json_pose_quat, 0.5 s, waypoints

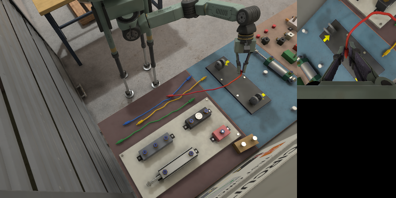R 732 419 130, 50 -11 -86, -48 -86 -17, 10. Base. Camera 1121 -121 960, -44 7 -90, 33 94 -9
{"arm": {"position": [0.732, 0.419, 0.130], "rotation": [0.017, -0.928, 0.261, -0.266], "gripper": 0.010}, "base": [0.000, 0.000, 0.000]}

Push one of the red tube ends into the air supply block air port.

{"arm": {"position": [0.819, 0.355, 0.130], "rotation": [0.007, -0.890, 0.161, -0.426], "gripper": 0.000}}
